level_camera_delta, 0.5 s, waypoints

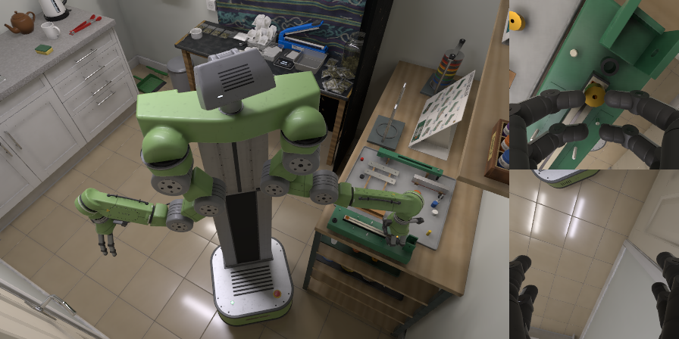R -594 1198 616, 0 100 0, -14 0 -99, 126, tips 18 -74 147, 18 74 147, -18 74 147, -18 -74 147. L 509 1262 624, 1 100 -1, 2 -1 -100, 16, tips 19 16 130, 18 -16 130, -18 -13 129, -18 13 129. Base. Camera 1341, -3 79 62, 100 4 0

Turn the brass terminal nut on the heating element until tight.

R500500500500500500500r500500500 L510501517500631499484t499495499i500504499m500503499r500497499 B500500500
